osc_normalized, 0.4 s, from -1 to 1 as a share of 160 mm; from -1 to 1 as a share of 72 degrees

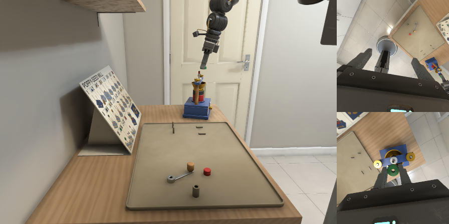R 161 -681 1119, 18 -19 -97, -72 -69 1, 31. L 455 -49 1431, 0 0 -100, 0 -100 0, 110. Base. Camera 876 193 1275, -48 -81 -34, -86 51 -1

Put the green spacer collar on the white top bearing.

[0.056, -0.082, -0.020, 0.000, 0.000, 0.000, 0.66, 0.000, 0.000, 0.000, 0.000, 0.000, 0.000, -1.00, 0.000, 0.000, 0.000]
